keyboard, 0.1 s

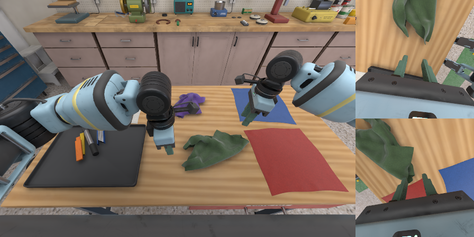R 256 388 343, -13 99 -1, 26 4 97, 39. L -26 389 228, 10 99 -1, 8 -2 -100, 37. Base. Head 0 49. Camera 1361, 0 75 66, 100 0 0

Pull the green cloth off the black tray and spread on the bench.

R> a4 f2 e4 l1 L> d3 f2 s2 q1 j1
